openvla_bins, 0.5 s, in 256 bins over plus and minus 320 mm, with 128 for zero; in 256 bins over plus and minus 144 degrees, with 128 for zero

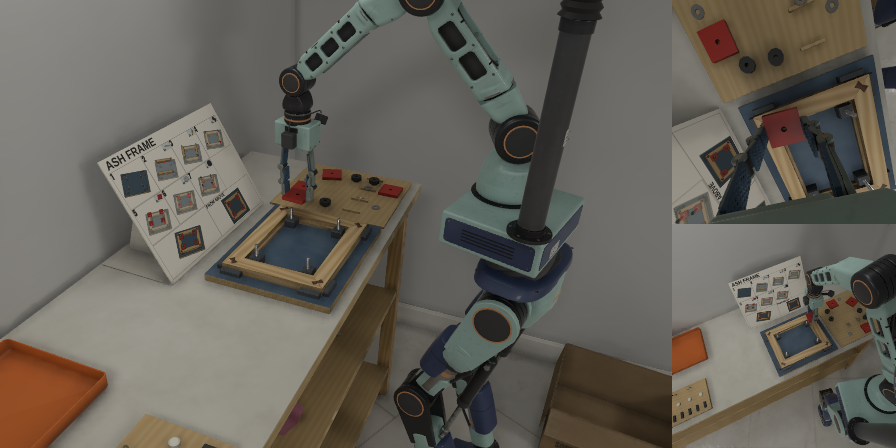R -96 -87 1484, -3 86 50, 89 26 -38, 57. Base. Camera 772, 4 -86 -50

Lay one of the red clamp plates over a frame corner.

123 136 121 128 124 126 90 128 128 128
